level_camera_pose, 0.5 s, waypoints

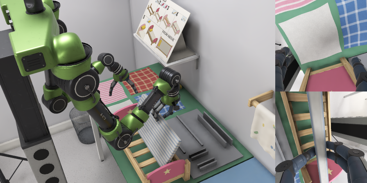R 21 1043 1136, -50 85 -17, -78 -53 -35, 15, tips 0 -16 144, 12 15 146, -12 16 145. L -171 1105 1440, 0 100 0, 100 0 -1, 126, tips 0 75 145, 12 -74 147, -12 -74 147. Base. Camera 1292, -5 61 79, 100 8 0
R505761534450585483422447465015t500500500i500500500m500500500 L457776610500600500600500499126t500500500i500500500m500500500 B500500500

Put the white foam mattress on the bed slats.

R505764534444581480426441467000t500518493i500482493m500483492 L457776610499600501600501498126
